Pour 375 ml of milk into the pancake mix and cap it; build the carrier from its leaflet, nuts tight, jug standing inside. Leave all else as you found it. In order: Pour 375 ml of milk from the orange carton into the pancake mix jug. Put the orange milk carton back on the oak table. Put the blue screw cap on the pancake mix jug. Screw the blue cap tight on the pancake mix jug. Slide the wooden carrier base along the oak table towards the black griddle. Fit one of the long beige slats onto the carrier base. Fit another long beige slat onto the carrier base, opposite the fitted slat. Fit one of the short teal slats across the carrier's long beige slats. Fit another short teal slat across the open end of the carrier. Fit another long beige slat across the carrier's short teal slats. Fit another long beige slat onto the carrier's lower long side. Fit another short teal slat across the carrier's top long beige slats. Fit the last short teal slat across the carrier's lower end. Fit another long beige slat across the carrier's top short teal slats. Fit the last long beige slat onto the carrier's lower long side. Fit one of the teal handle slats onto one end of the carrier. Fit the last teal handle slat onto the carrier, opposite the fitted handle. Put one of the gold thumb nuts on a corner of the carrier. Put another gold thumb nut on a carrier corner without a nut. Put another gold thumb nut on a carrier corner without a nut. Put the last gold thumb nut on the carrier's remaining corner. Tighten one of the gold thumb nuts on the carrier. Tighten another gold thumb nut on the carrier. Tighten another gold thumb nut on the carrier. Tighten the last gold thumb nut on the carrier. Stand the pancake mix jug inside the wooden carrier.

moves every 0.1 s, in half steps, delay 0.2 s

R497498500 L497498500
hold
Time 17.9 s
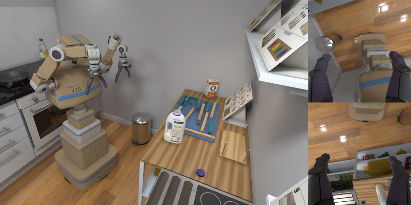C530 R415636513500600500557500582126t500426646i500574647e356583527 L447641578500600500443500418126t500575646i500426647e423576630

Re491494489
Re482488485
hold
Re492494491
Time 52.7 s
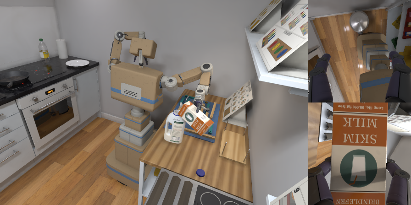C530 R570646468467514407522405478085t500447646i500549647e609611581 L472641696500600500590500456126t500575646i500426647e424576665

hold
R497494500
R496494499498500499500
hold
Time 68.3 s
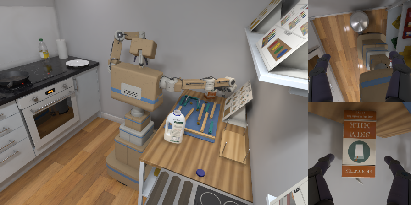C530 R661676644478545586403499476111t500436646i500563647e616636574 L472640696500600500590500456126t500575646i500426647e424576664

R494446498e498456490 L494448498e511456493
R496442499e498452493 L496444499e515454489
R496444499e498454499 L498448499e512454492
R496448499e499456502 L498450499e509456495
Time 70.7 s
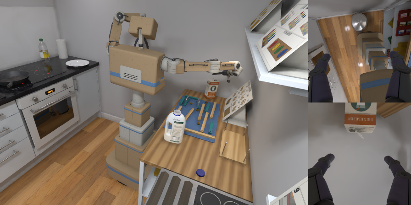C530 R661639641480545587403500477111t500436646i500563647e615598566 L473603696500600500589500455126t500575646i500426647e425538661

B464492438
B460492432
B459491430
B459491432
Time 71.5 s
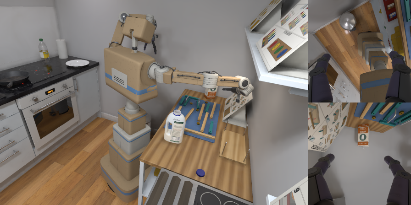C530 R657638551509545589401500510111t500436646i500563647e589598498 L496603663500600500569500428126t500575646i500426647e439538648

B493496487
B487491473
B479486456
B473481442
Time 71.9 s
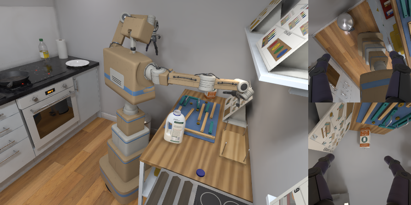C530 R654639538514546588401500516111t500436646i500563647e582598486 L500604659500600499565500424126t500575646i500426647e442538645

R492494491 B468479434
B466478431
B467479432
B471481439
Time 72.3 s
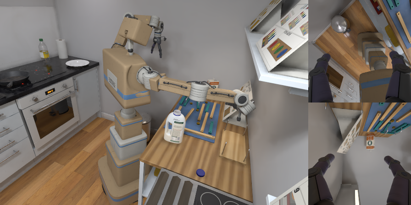C530 R642639490529545584405500533111t500436646i500563647e565598456 L511603636500600500551500414126t500575646i500426647e450537634

B476484449
B483488465
B492494483
hold
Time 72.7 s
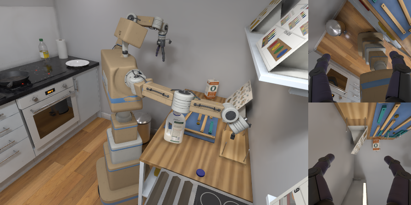C530 R624638450542545579412500547111t500436646i500563647e541598426 L518603615500600500537500407126t500575646i500426647e459538622

L500500506
hold
hold
hold
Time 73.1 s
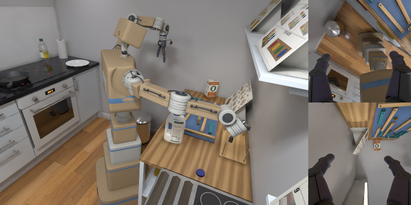C530 R623638447543545578413500549111t500436646i500563647e536598422 L520604614500600500535500406126t500575646i500426647e461538620

hold
hold
R458492507486500504500t500505500i500496500
R419496510472498508500t500512500i500489500
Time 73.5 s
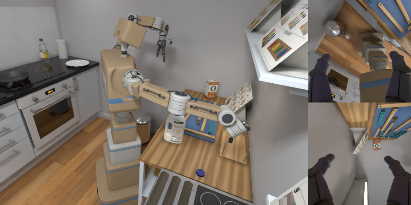C530 R622638446543545578413500549111t500436646i500563647e536598422 L519603613500600500535500406126t500575646i500426647e461538620

R397518502461496512500i500489500
R406546494459494518500t500508500i500489500
R419566484456494521500t500505500i500489500
R431576476458496522500t500504500i500489500
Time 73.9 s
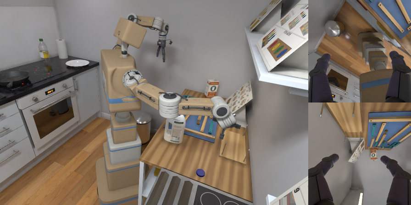C530 R608641446540562568412504548090t500447646i500554647e525596412 L519603613500600500535500406126t500575646i500426647e461538620

R442578470458496522500t500505500i500489500
R447580461458496522500t500507500i500495500
R458578457458494522500t500508500i500496500
R465582452458494522500t500499500i500496499
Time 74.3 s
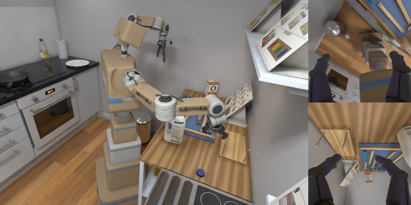C530 R595658440527584547410505544073t500452646i500542647e521598409 L520603613500600500535500406126t500575646i500426647e461538620

R473582451459496521500t500507500i500483498
R478582448459496521500t500504500i500495500
R481582445458496522500t500515499i500485498
R485576446462496520500t500501500i500508501
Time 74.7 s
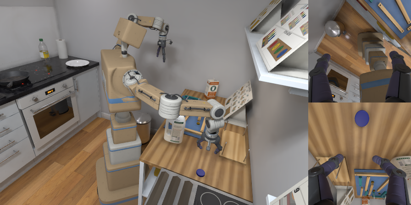C530 R588676429512597522408503540057t500458646i500532646e525598412 L519603613500600500535500406126t500575646i500426647e461538620

R490546468476498514500t500498500
R496516489489500504500i500511501
R496498499
hold
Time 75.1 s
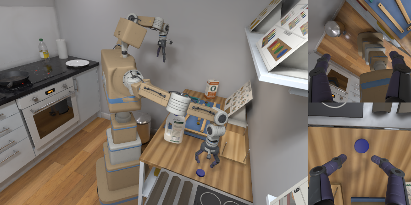C530 R586690420499600501407499537057t500462646i500535647e535599421 L520603613500600500535500406126t500575646i500426647e461538620

R496500502
R492528504
R485558503
R486568501
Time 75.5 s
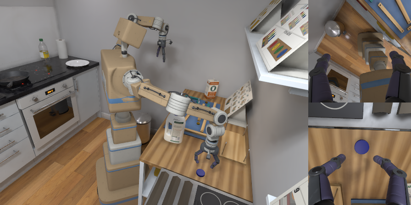C530 R585691420500600500407500538061t500461646i500538647e535599421 L519603613500600500535500406126t500575646i500426647e461538620

R493558499
R497542500
R497528503
R497510503
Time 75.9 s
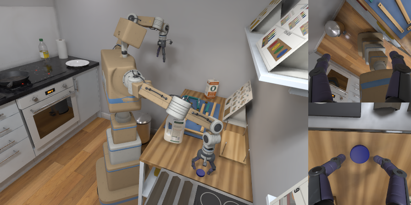C530 R584704419499600500407499538061t500461646i500539647e536605422 L519603613500600500535500406126t500575646i500426647e461538620

hold
hold
hold
Ri500501500
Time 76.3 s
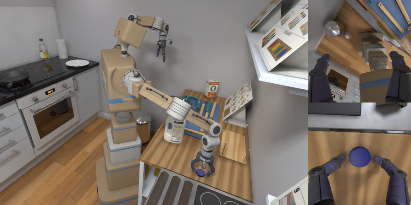C530 R584707420500600500407500538061t500461646i500539646e537607423 L519603613500600500535500406126t500575646i500426647e461538620

R498496499
hold
R497496500
hold
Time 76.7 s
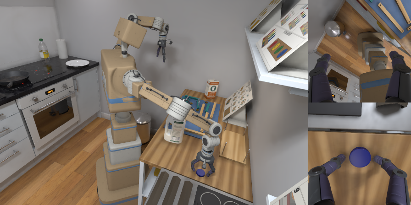C530 R584707419500600500407500538061t500461646i500539646e537607423 L519603613500600500535500406126t500575646i500426647e461538620

hold
Rt500505500i500495500
hold
Rt500505500i500495500
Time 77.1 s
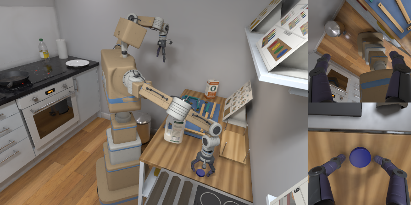C530 R584707419500600500407500538061t500461646i500539646e537607423 L519603613500600500535500406126t500575646i500426647e461538620

Rt500505500i500495500
Rt500505500i500495500
Rt500505500i500495500
Rt500505500i500495500
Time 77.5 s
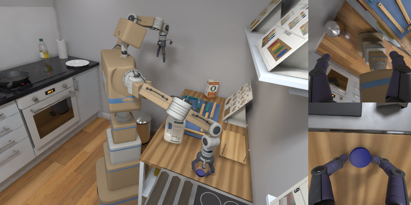C530 R584707419500600500407500538050t500467646i500534647e537607423 L519603613500600500535500406126t500575646i500426647e461538620

Rt500506499i500490498
Rt500519494i500470490
Rt500531487i500454478
R496482502500498500500t500535484i500451474
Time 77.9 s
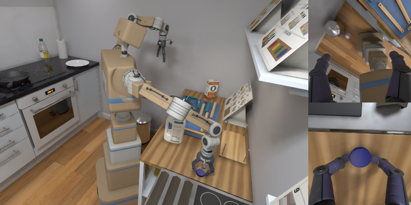C530 R584707419500600500407500538045t500470646i500532647e537607423 L519603613500600500535500406126t500575646i500426647e461538620

R496454502500496500500t500535484i500451474
R496434507500482500500
R497426516500460500500
R497426529500442500500
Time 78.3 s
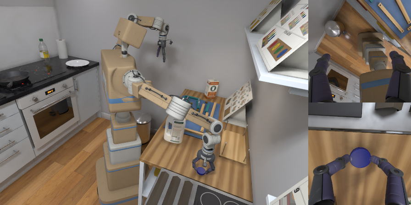C530 R584702419500600500407500536041t500472645i500530646e536605421 L520603613500600500535500406126t500575646i500426647e461538620

R498430540500436500500
R497436547500434500500
R497442550499436502500
R496442554499436502500
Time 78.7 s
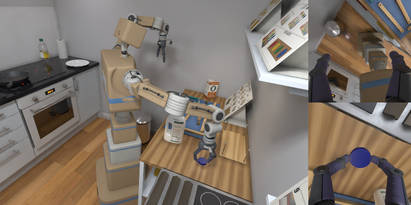C530 R584688426501600500400501496041t500472645i500530646e534599419 L519603613500600500535500406126t500575646i500426647e461538620

R495442556499436502500
R492442556502436501500
R489444556502436501500
R484446557502436501500
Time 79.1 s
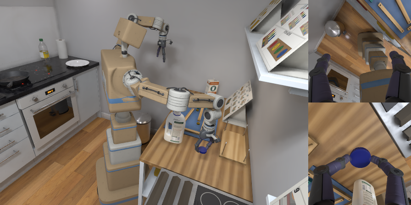C530 R584676436501600500412500452041t500472645i500530646e534594420 L519603613500600500535500406126t500575646i500426647e461538620

R479446556499436502500
R475448555499436502500
R474450553502438501500
R471450554502438501500
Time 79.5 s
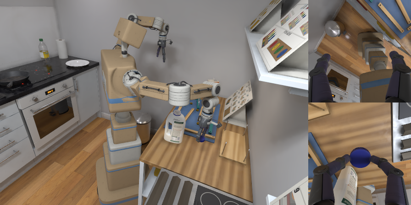C530 R581666448501600500443500418041t500472645i500530646e535588423 L519603613500600500535500406126t500575646i500426647e461538619

R468450551500438500500
R463452550500438500500
R458454551500436503500e493456518
R455456548500436503500e488448521
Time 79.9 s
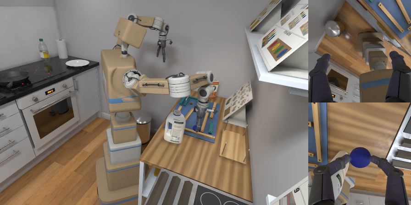C530 R575656458501600500485500401041t500472645i500530646e534579425 L519603613500600500535500406126t500575646i500426647e461538619

R450458547502436501500e486454517
R449460546502438501500
R446462543502438501500
R441464542500436503500
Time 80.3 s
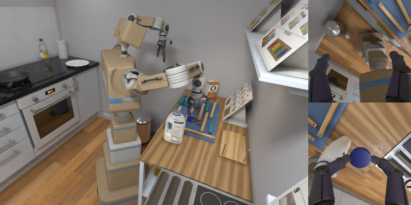C530 R566648468501600500531500405041t500472645i500530646e531570428 L519603613500600500535500406126t500575646i500426647e461538619

R440466541500436503500
R437468541502436501500
R435470540502436501500e485474511
R449476530502452501500
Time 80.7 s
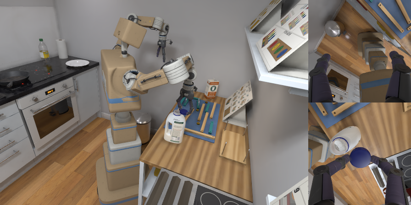C530 R554641476500600499570499428041t500472645i500530646e529565430 L519603613500600500535500406126t500575646i500426647e461538619

R473486517500474503500
L497498500
hold
hold
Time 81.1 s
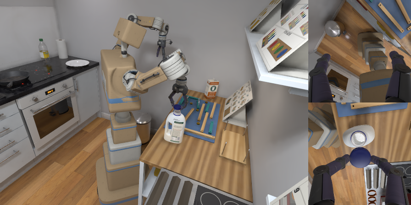C530 R546637481500600499587500451041t500472645i500530646e526561431 L519603613500600500535500406126t500575646i500426647e461538619

hold
hold
R495496503
hold
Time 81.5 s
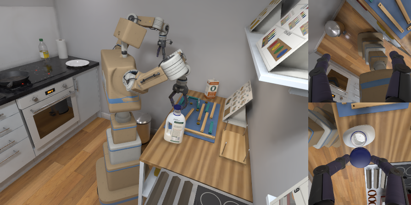C530 R547637481499600500587500451041t500472645i500530646e527561431 L519603613500600500535500406126t500575646i500426647e461538619

R497498503
hold
hold
R501508514
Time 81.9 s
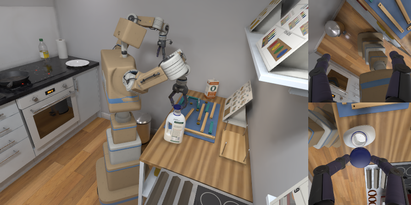C530 R546637481499600500587501451041t500472645i500530646e527561431 L519603613500600500535500406126t500575646i500426647e461538619

R505520528
R509528533
R507528532501500498500
R502526520
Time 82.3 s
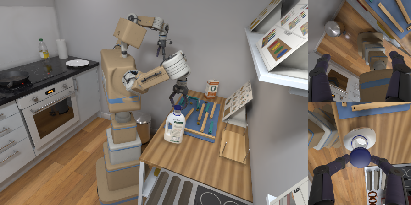C530 R548641485499600499587501450041t500472645i500530646e529561434 L519603613500600500535500406126t500575646i500426647e461538619

R498524506
R497520500
R497514500
R497512500
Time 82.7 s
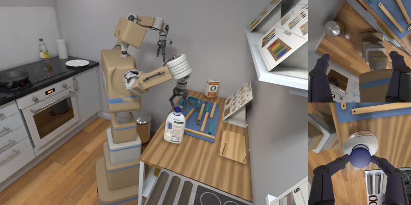C530 R549647488500600500587500450041t500472645i500530646e533562438 L519603613500600500535500406126t500575646i500426647e461538619

R497508500
hold
hold
hold
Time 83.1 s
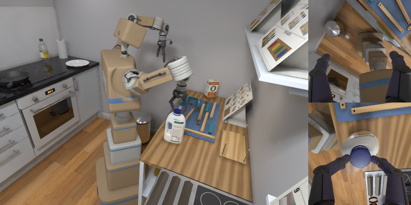C530 R549649488500600500587500450041t500472645i500530646e534564437 L519603613500600500535500406126t500575646i500426647e461538619

R497498503
R497500503
hold
R497496500
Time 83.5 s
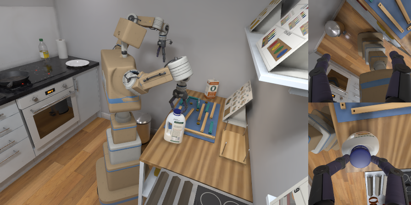C530 R549649488500600500587500450041t500472645i500530646e534564437 L519603613500600500535500406126t500575646i500426647e461538619

hold
hold
hold
hold
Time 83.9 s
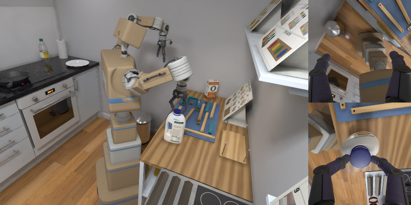C530 R549649488500600500587500450041t500472645i500530646e534564437 L519603613500600500535500406126t500575646i500426647e461538619

hold
R496500502500548500500
R497500503500596500500
R499500502500620500500e505504504
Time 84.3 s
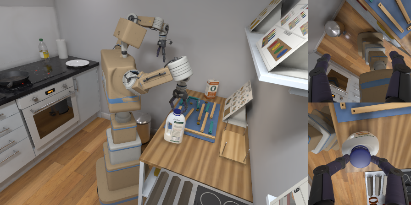C530 R549649488500600500585500448041t500472645i500530646e534564437 L519603613500600500535500406126t500575646i500426647e461538619

R499502502500622500500
R499502502500622500500
R499502502500624500500e503502503
R499502502500624500500
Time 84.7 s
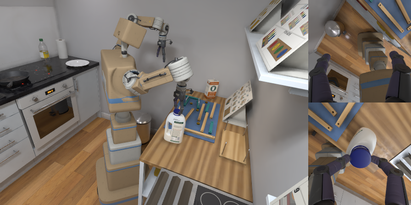C530 R549650488500600500519500402041t500473645i500530646e535565437 L519603613500600500535500406126t500575646i500426647e461538619

R497502500500624500500
R498502499500622500500e504504501
R498504499500626500500
R497504500500626500500
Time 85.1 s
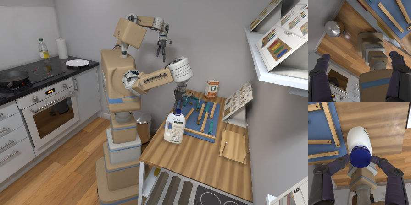C530 R549650488500600500437500422041t500473645i500530646e535566437 L519603613500600500535500406126t500575646i500426647e461538619

R497504500500622500500e504504501
R498504499500624500500
R497504497500626500500
R497504497500626500500e503504500
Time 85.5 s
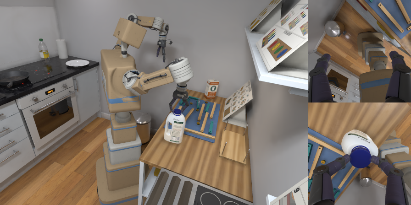C530 R549650488500600500400500498041t500473645i500530646e536566437 L519603613500600500535500406126t500575646i500426647e461538619

R497504497500622500500
R496504499500622500500
R496504499500624500500e504504501
R496504499500624500500
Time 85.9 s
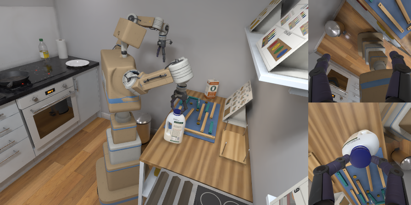C530 R549650487500600500434500576041t500473645i500530646e536567437 L519603613500600500535500406126t500575646i500426647e461538619

R496504499500622500500
R496504499500624500500e503504503
R497504500500624500500
R497506500500624500500
